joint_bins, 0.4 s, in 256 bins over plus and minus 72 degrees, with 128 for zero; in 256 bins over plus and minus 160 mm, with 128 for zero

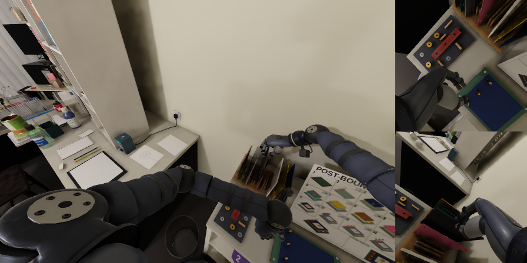R joints 81 16 -91 44 124 -59 -69, 673 -52 228, 5 6 -100, 11 99 7, 0, tips 15 39 124, 24 53 125, 6 54 125, -10 43 56, -22 42 51. L joints 50 1 -85 89 44 -83 160, 394 -165 96, -8 -70 -71, -28 -67 69, 19, tips 15 -30 124, 24 -64 125, 6 -64 125, -10 -40 66, -22 -39 59. Torso joints 797. Base. Camera 125 41 739, 67 37 -64, 48 -88 0

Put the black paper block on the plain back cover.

145 140 126 149 129 124 151 0 128 128 128 128 128 128 128 128 128 128 128 128 128 128 128 126 138 129 167 83 105 126 25 128 130 129 128 128 129 128 128 129 128 128 128 128 128 129 128 128 128 128
